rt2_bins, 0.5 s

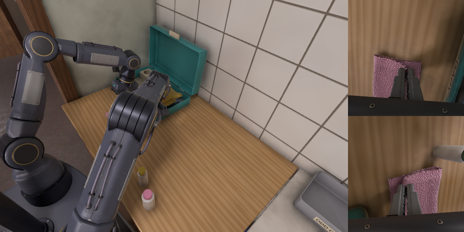R 447 42 37, -35 4 -94, -93 10 35, 4. L 469 235 35, -36 3 -93, 93 -8 -36, 4. Base. Camera 125 -417 670, 52 48 -71, 70 -72 3

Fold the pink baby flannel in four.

0 128 128 128 128 128 128 246 112 130 138 128 126 128 245 128 128 128
